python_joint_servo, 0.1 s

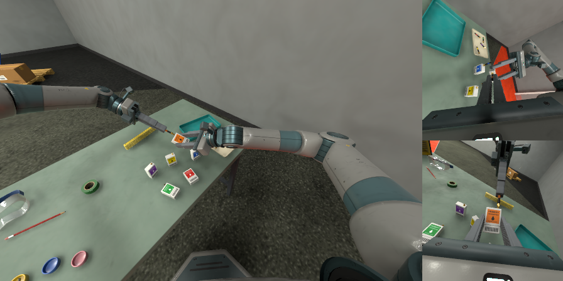R joints 66 32 -81 120 -145 40 25, 595 97 155, 43 78 -45, 90 -37 22, 44. L joints 105 43 -128 80 -7 65 146, 629 173 200, -21 -84 -51, -43 -39 82, 6. Torso joints 734. Camera 137 -5 611, 70 -5 -71, -7 -100 0
right.servo_j([1.155, 0.556, -1.421, 2.091, -2.524, 0.704, 0.434])
right.gripper.move(0.044)
left.servo_j([1.839, 0.755, -2.239, 1.404, -0.118, 1.134, 2.551])
left.gripper.move(0.006)
torso.move(0.734)

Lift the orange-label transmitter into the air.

right.servo_j([1.154, 0.554, -1.420, 2.089, -2.526, 0.699, 0.433])
right.gripper.move(0.034)
left.servo_j([1.838, 0.755, -2.238, 1.398, -0.118, 1.143, 2.549])
left.gripper.move(0.000)
